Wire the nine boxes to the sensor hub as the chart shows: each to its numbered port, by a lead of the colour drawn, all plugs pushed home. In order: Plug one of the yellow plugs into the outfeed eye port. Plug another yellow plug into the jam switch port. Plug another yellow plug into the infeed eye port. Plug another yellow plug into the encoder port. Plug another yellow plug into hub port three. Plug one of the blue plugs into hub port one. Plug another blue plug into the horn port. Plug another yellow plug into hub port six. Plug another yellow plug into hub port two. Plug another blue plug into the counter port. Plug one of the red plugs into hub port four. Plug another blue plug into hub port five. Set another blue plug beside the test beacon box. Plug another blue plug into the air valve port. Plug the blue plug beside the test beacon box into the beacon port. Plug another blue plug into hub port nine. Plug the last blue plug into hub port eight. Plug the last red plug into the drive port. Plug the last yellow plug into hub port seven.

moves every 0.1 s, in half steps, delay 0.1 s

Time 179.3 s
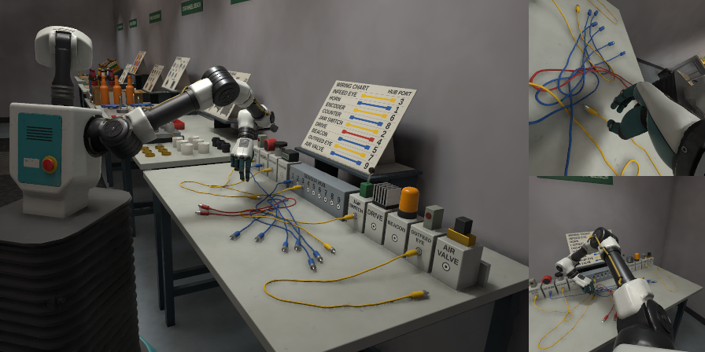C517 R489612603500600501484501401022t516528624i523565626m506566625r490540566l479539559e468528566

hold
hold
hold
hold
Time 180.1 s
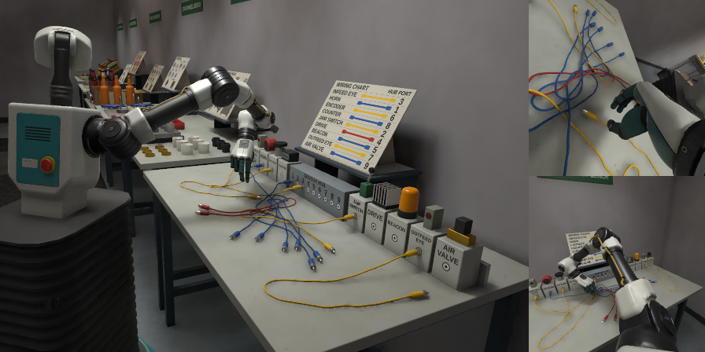C517 R489612603500600500484500401022t516528624i523565626m506566625r490540566l479539559e468528564

R523546491500506500500
R531570488500508500500
R530572491500508500500
R517558493
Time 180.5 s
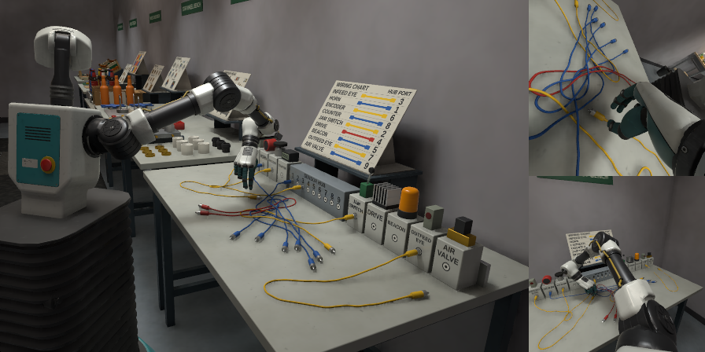C517 R493621602500600500480500402022t516528624i523565626m506566625r490540566l479539559e469533566

R505532497
R497510500
R496500498
R497500500502500499500
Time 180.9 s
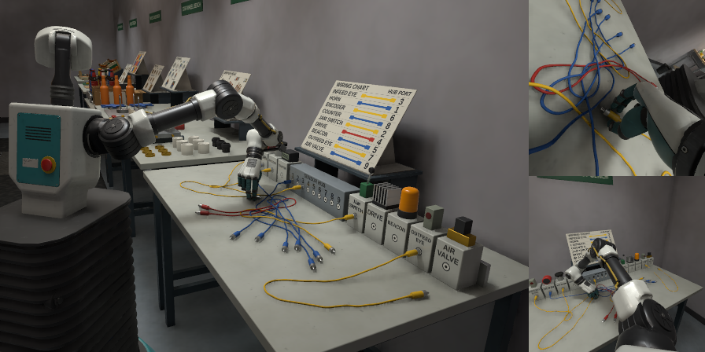C517 R496629601500600500478500402022t516528624i523565626m506566625r490540566l479539559e470538569

Ri500501500
hold
Rt499503501i500495500m500496501
hold
Rt499504500i500494500m500495500
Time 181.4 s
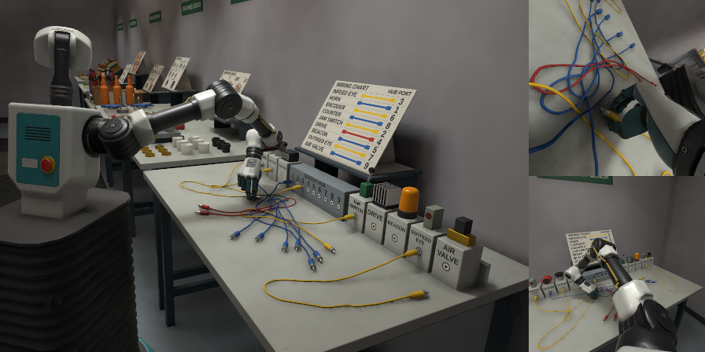C517 R496629601500600500478500402021t516529624i523565626m506565625r490540566l479539559e470538569

R498500497t500506500i500494500m500494500
Rt500506500i500494500m500494500
Rt500501500i500493500m500494500
Rt500508497i500497498m500498498
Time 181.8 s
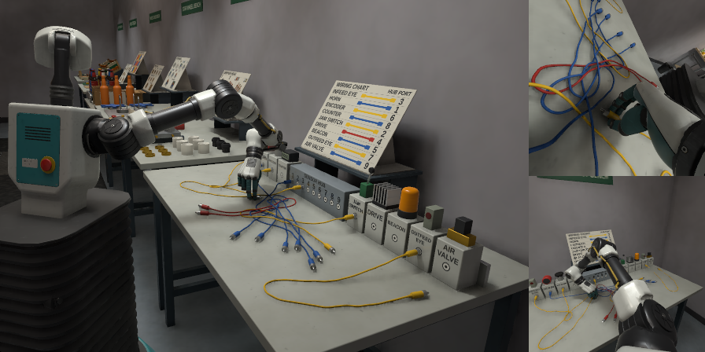C517 R496629602500600501478501402011t515531626i524558626m506558626r490540566l479539559e470538569

Rt501517494i499494497m500495496r500500497l500500498
Rt502525491i498492496m499492495l501500497
Ri498490496r500500497
Rm499490496r500500497l501501498
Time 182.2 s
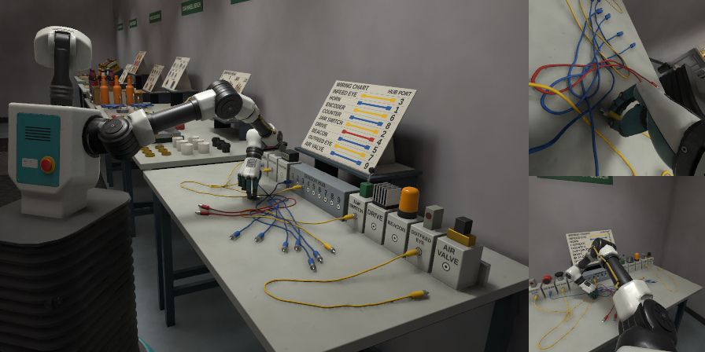C517 R496629601500600500478500402009t515533624i524557625m506558625r490540563l479539557e470538569

Rr500500497l501500498
R496496498r500500497l500500498
R497490500
R497478500m500490495r500501497l500500498
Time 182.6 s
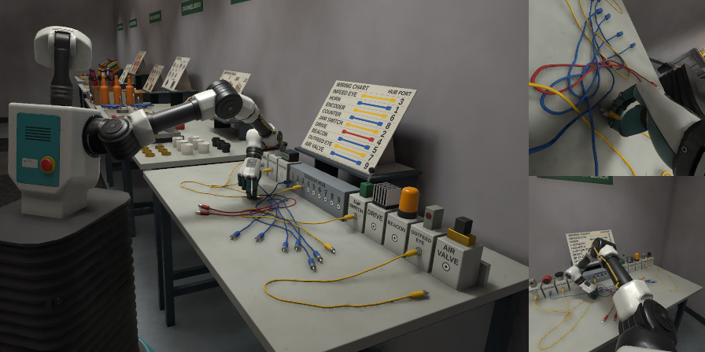C517 R496629601500600500478500402009t515533624i524557625m506558625r490540560l479540555e470538569

R497460500
R496450498t503523492r500501498l500501498
R496448498
R504454492500496500500r499501498l500501499
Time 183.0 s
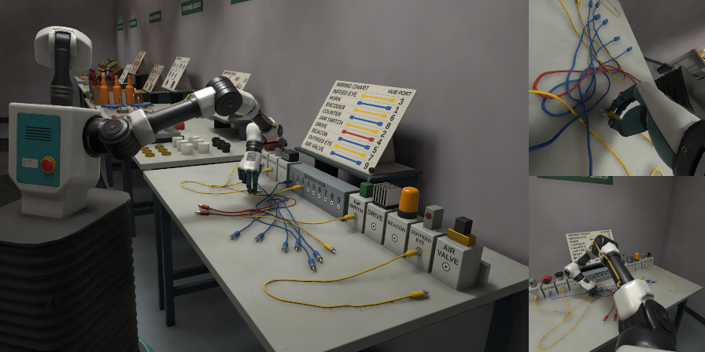C517 R496622602500600500478500402009t515533624i524557625m507558625r490541558l479540552e470535567

R517466483500490500500
R541478464500478500500
R569486442500462500500i497489496r500501499l500501499
R590488427500452500500
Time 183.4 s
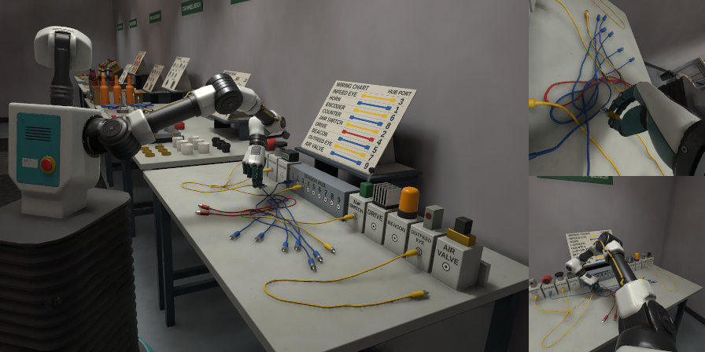C517 R502616597500600501489501401009t515533624i524557625m507558625r490542556l478541552e471533561

R597488420499448498500
R597488420499446498500
R599490421499446498500
R584492432499454498500
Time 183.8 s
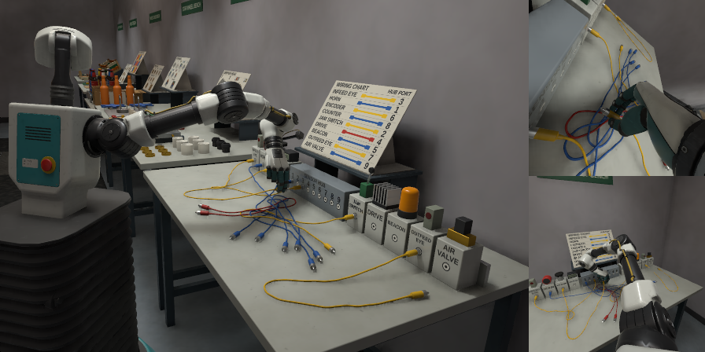C517 R522615582499600501525501403009t515533624i524558626m506558625r490543556l478542551e476537545

R558492450498468497500
R529494472498482497500
R511494488
hold
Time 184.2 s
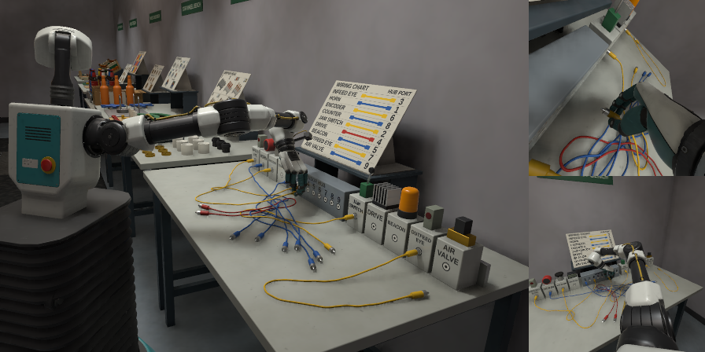C517 R533614573499600500544501410009t515533624i524558626m506558625r490543556l478542551e479546532

hold
hold
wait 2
R495496496
hold
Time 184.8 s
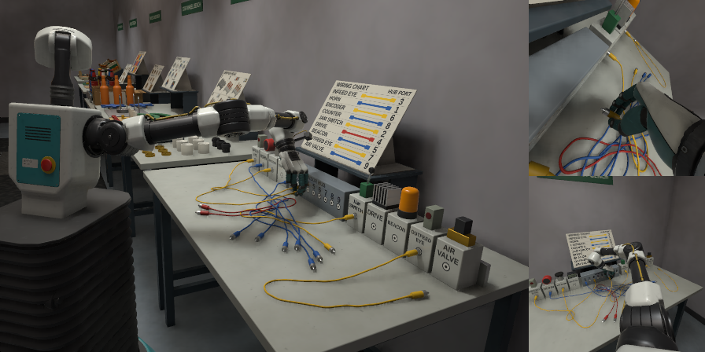C517 R533614573500600500544500410009t515533624i524558626m506558625r490543556l478542551e479547531

hold
hold
R515496504
R535496512501502502500
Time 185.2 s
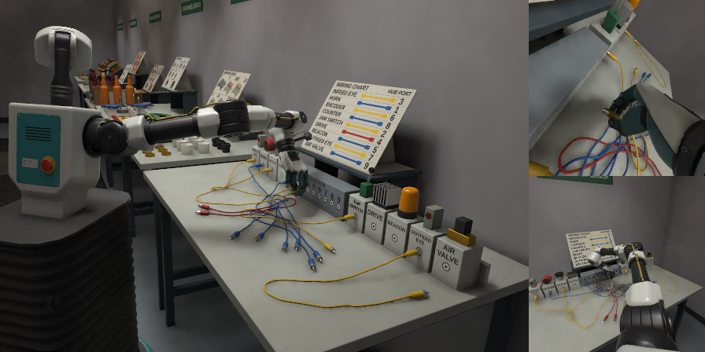C517 R533614573500600500544500410009t515533624i524558626m506558625r490543556l478542551e479547531

R548502520498502501500
R550512523498502501500
R538520520
R519522509
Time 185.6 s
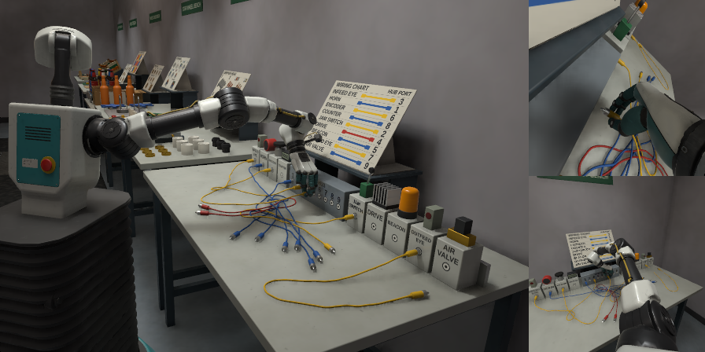C517 R543617578498600499543499410009t515533624i524558626m507558625r490543556l478542551e477542547

R506516501
R504504499
R508496501502500499500
R508496504
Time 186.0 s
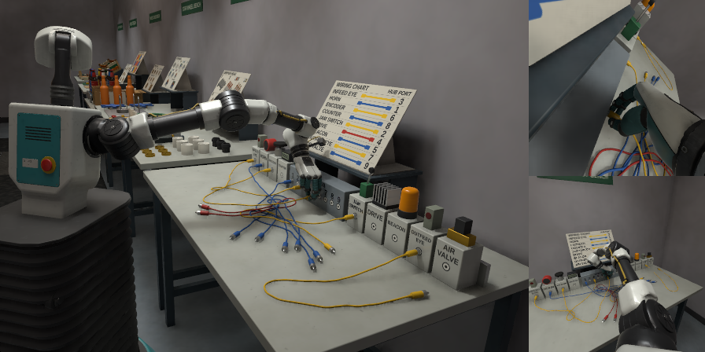C517 R546620579499600499543500410009t515533624i524558626m506558625r490543556l478542551e477544553

R507496503
R507496503
hold
R503496500t505522492
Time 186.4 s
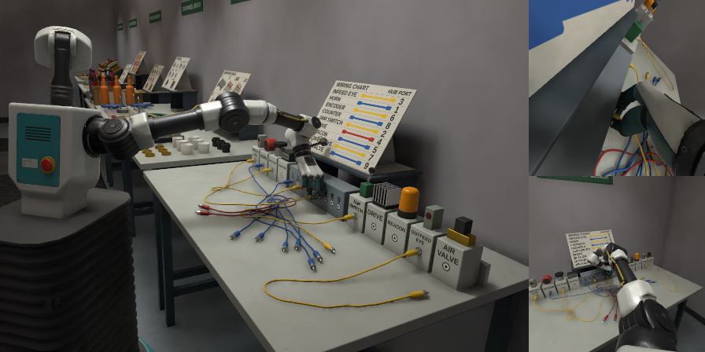C517 R548620580498600499543500410009t514533624i523557625m506558625r490543556l478542551e477546556

hold
hold
hold
hold
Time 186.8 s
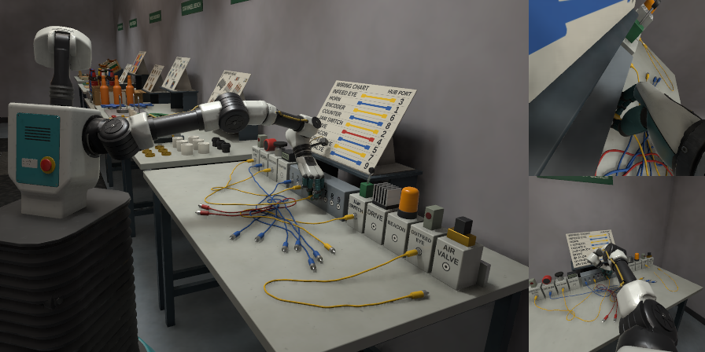C517 R548620580498600499543500410009t514533624i523557625m506558625r490543556l478542551e477546557

hold
hold
hold
hold
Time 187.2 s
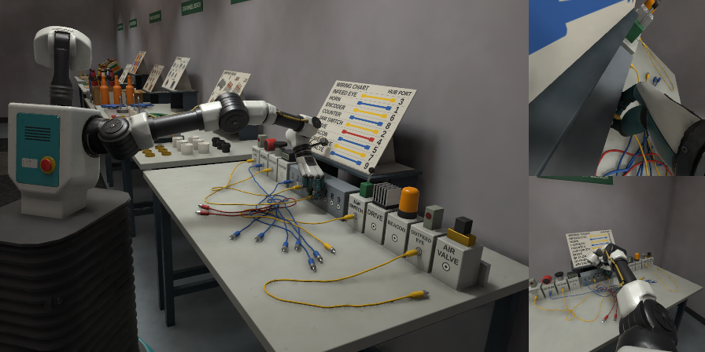C517 R548620580498600499543500410009t514533624i523557625m506558625r490543556l478542551e477546557

hold
R500494500t506525490i498488495m499488494
R503494500t506527489i498487495m499487494
R506494501
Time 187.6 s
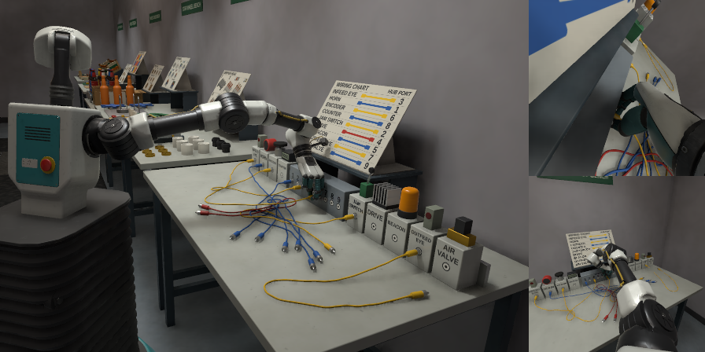C517 R548620580498600499543500410009t514533624i523557625m506558625r490543556l478542551e477546557

R508494504
R509494506t507527489m499487493
R512494506
R510496503
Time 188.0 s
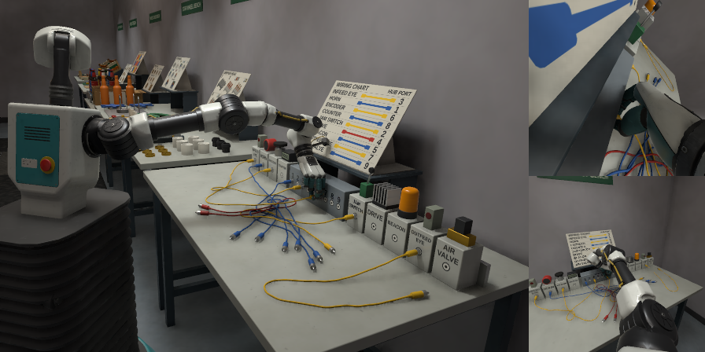C517 R549620581498600499543500409009t514534624i524557625m506558625r490543556l478542551e477548559

R508494504
Rt509528488
hold
hold
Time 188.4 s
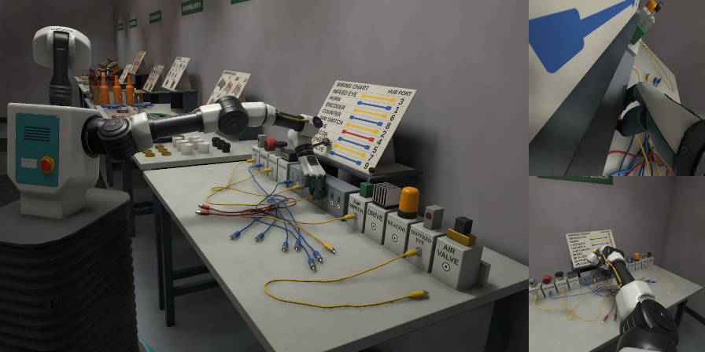C517 R550620581498600499542500409008t513534624i524557625m506558625r490543556l478542551e476549560

hold
R502494499504500495500
R496494498504500492500
R492496496504500492500t510528488i497487494
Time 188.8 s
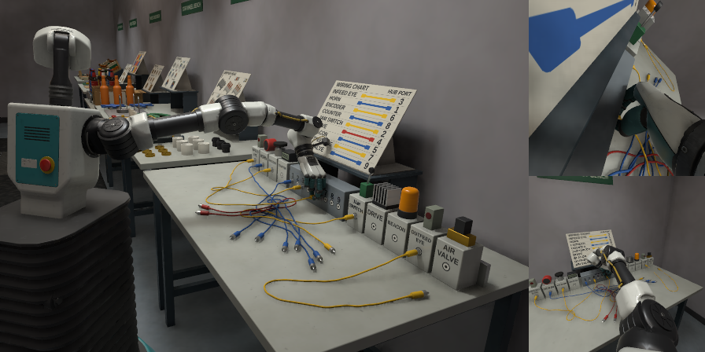C517 R549620581499600500542501409009t513534624i524557625m506558625r490543556l478542551e477549559

R492496496503500493500
R492494496
hold
hold
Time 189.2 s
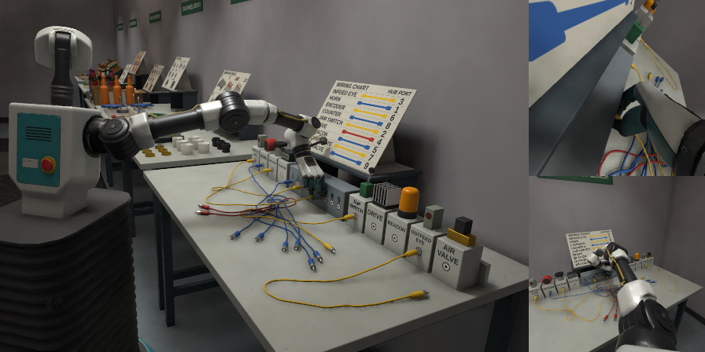C517 R549620581502600502543501410009t515534624i523558625m506558625r490543556l478542551e477545555

hold
hold
hold
hold
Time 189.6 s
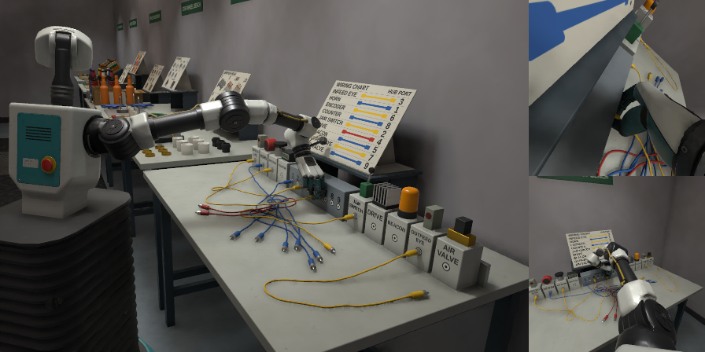C517 R549620581503600502543500410009t516534624i523557625m506557625r490543556l478542551e477545555

hold
hold
hold
hold
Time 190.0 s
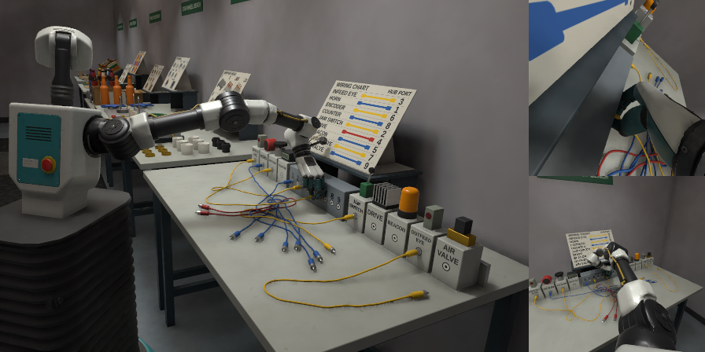C517 R549620581503600502543501410009t516533624i523557625m506557625r490543556l478542551e477545555

hold
hold
hold
hold
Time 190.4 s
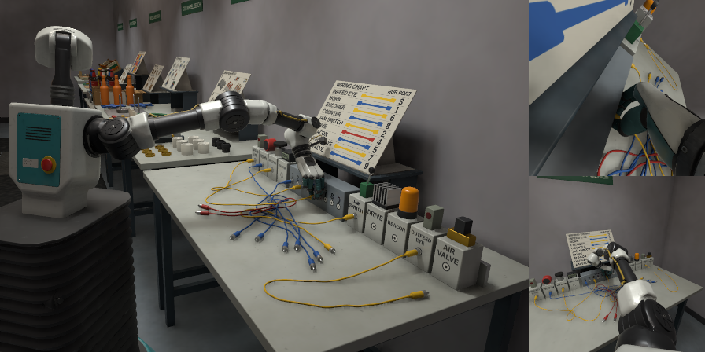C517 R549620581503600502543501410009t516533624i523557625m506557625r490543556l478542551e477545555

hold
Rt506524491i498488495m499490495
Rt502510497i499495498m500496498
Rt500499500i500501500m500501500
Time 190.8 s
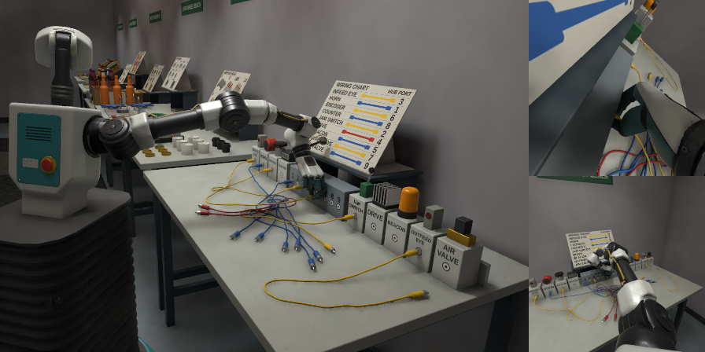C517 R549620581503600502543501410009t516533624i523557625m506557625r490543556l478542551e477545555

Rt500497500i500503500m500503500
R495496496t500496500i500505500m500505500
Rt500495499i500507500m500507500r500499504l501498502
Rt500497499l500499502
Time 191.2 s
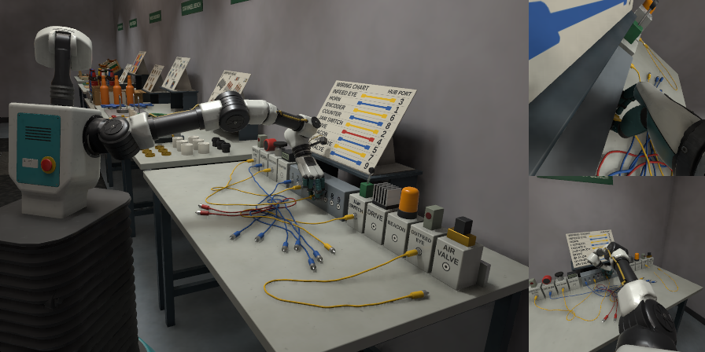C517 R549620580503600502542500409018t515529625i523562625m506562625r490543556l478542551e477545555

Rt500499500i501503500r500498507l501498505
Rr500499504
Rt500501500l500499502
R496494498t500501500r500500502l500500502
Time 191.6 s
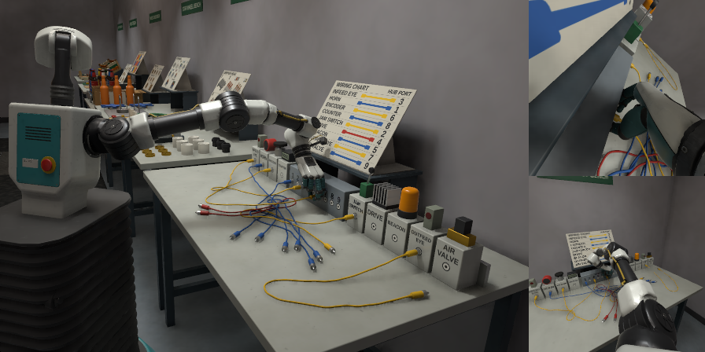C517 R549620581503600502542500409024t515527624i524566625m506566625r490541562l479539556e477545555

R494482499r500500502
R493466497r500500502
R465456488500508500500r500500502l500500502
R431456478500520500500
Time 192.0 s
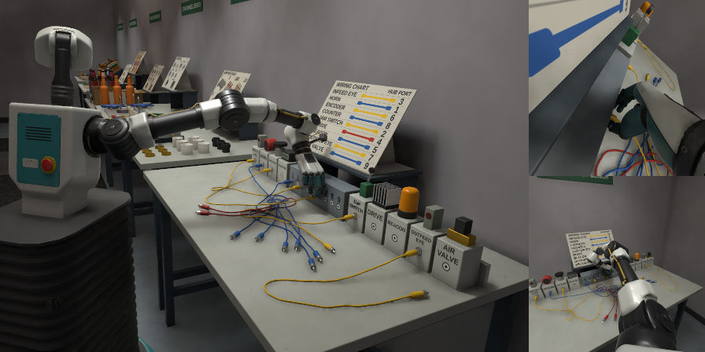C517 R549617581503600502542500409023t515528624i524566625m506566625r490541564l478539557e477544554

R413468483500542500500
R414484499500568503500l501500501
R419496513498586504500
R423500520498592504500
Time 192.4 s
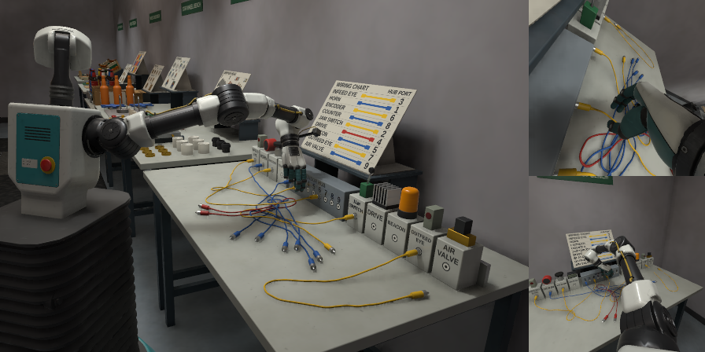C517 R532611579503600501508501400023t515528624i524566625m506566625r490540566l479539559e477539547

R422500518501594504500
R423500515502594503500
R432500511502580503500
R451498507502556503500
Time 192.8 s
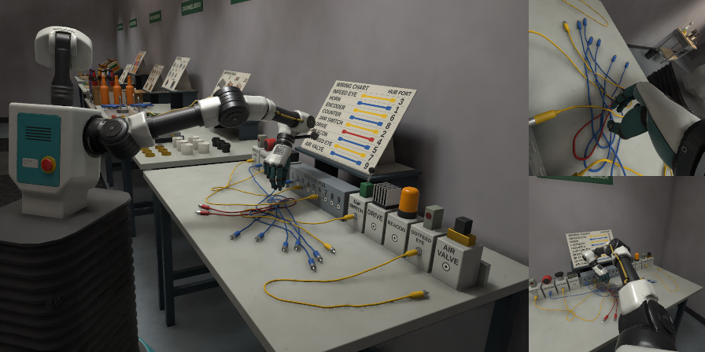C517 R519612582502600500454501411023t515528624i524566625m506566625r490540566l479539560e477541552

R473498504501530502500
R486498500
hold
hold
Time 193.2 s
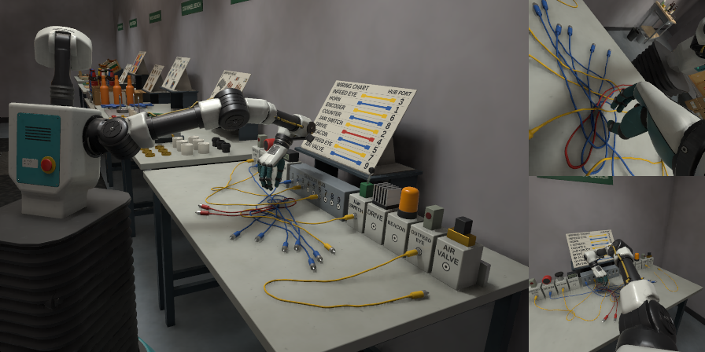C517 R513613583501600500432500427023t515528624i524566625m506566625r490540566l479539560e477543549

hold
B500497495
B499489482
B499479465
B498469451
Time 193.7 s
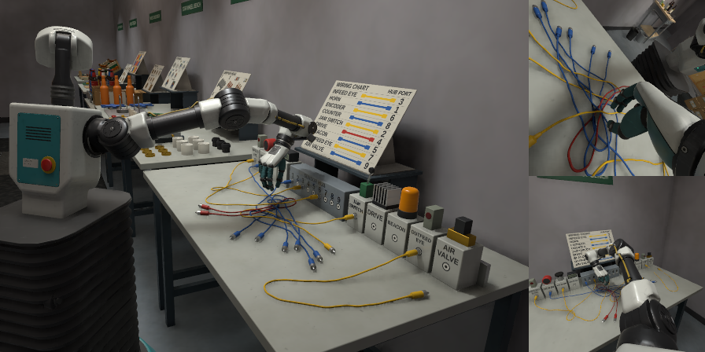C517 R514612581501600500431500427023t515528624i524566625m506566625r490540566l479539560e480543546

B497462440
B496459434
B496460435
B497464440
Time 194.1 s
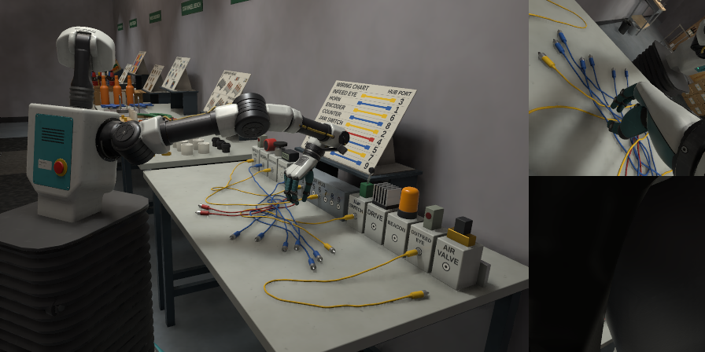C517 R536613545500600500419500441023t515528624i524566625m506566625r490540566l479539560e494543519

B497471452
B498480467
B499490484
hold
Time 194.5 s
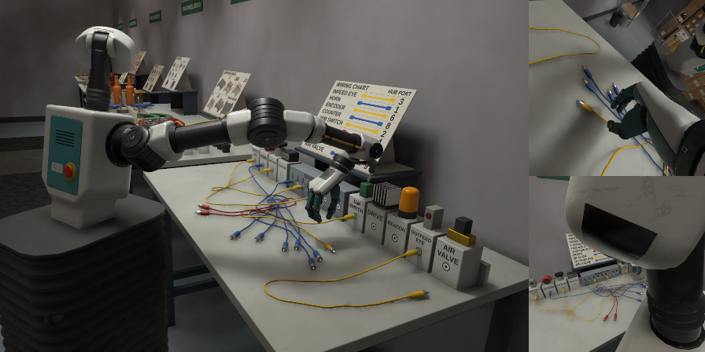C517 R548613513500600501412501453023t515528624i524566625m506566625r490540566l479539560e502542493

hold
hold
hold
hold
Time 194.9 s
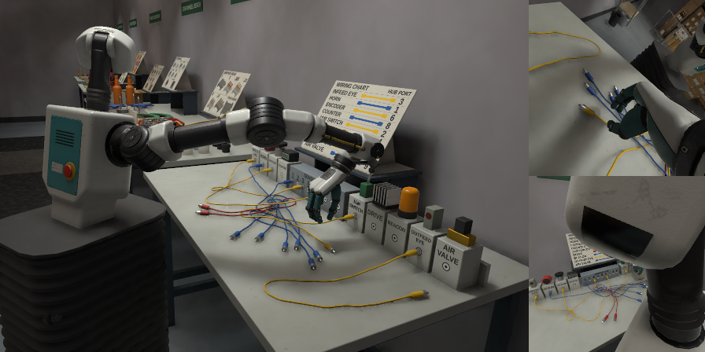C517 R547612513501600500411501454023t515528624i524566625m506566625r490540566l479539560e503542492

hold
hold
R496494501
hold
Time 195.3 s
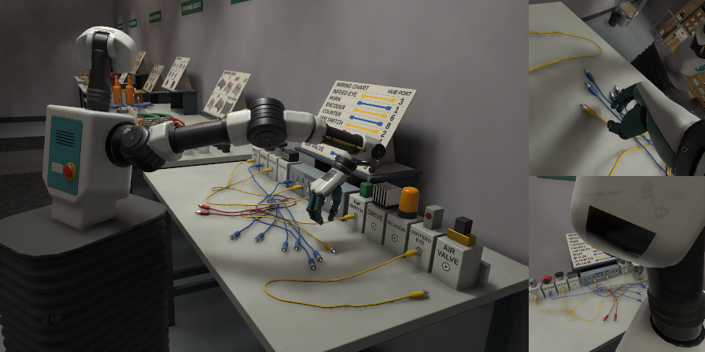C517 R548613512500600500411500454023t515528624i524566625m506566625r490540566l479539560e503543492

hold
R500520483500504500500
R506546467500508500500
R508570455500510500500
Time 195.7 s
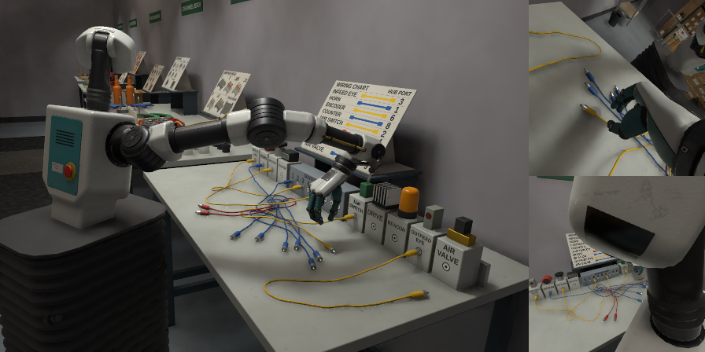C517 R548614511500600500411500455023t515528624i524566625m506566625r490540566l479539560e503543492

R509572460500508500500
R503556473500506500500
R499532488
R496512498
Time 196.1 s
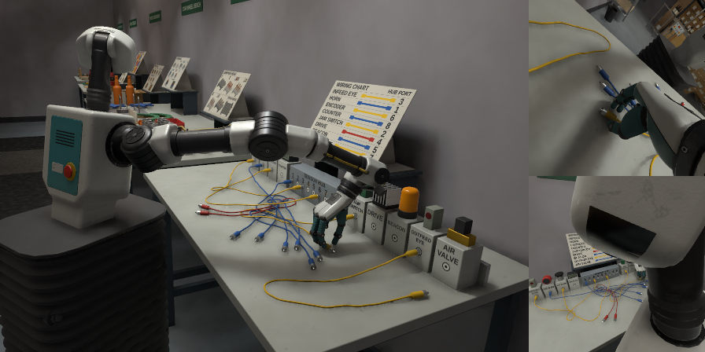C517 R550628504500600500408499460023t515528624i524566625m506566625r490540566l479539560e505551492

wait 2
Rt499500500
hold
Rt499504500i500496500m500496500
R494500499
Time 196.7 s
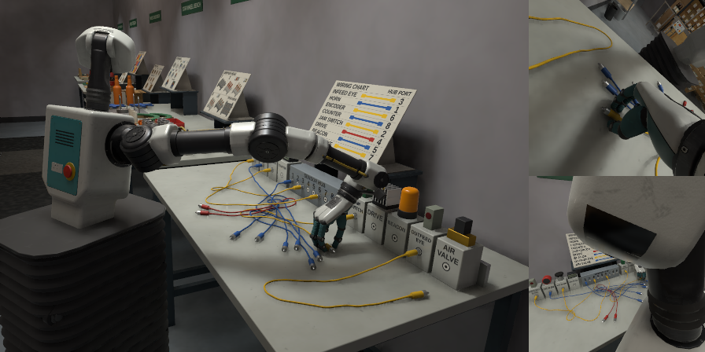C517 R550629504500600500408500460023t516528624i524566625m506566625r490540566l479539560e505552493

Ri500495500m500496500
Rt499505500i500495500m500495500
Ri500495500
Rt499506500i500495500m500495500
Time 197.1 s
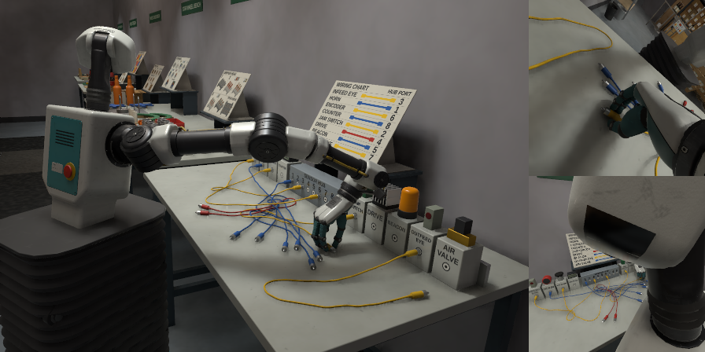C517 R551629504501600500408501460016t516530625i524561625m506561625r490540566l479539560e505552493

Rt499507499i500495500m500495500
Rt500504499i500499500m500499500
Rt500512496i499496498m499497498r500500499l500500499
Rt501520493i498493497m499494496r500500497l500500497
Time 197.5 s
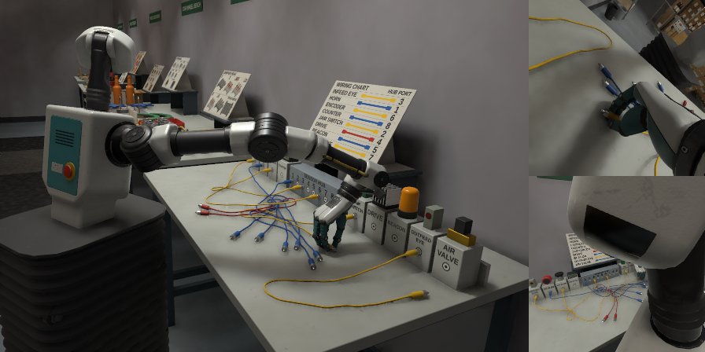C517 R551629504501600500408501460012t516530625i524557626m507557626r490540566l479539560e505552493

R494498499t502525491i498490496m499491495
R494492499t502523492r500500497l501500497
R493478500i498489496m500490496r500500497
R493460500l501501498
